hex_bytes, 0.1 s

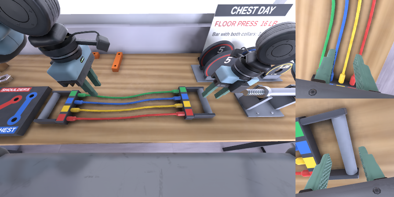R 257 325 227, -17 98 2, 98 17 2, 48. L -175 256 206, 5 100 0, 1 0 -100, 32. Base. Head 0 57. Camera 388, 0 84 54, 100 0 0

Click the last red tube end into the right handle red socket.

8087D370C8008008009067057E67E08007C97FFB57800800800800800
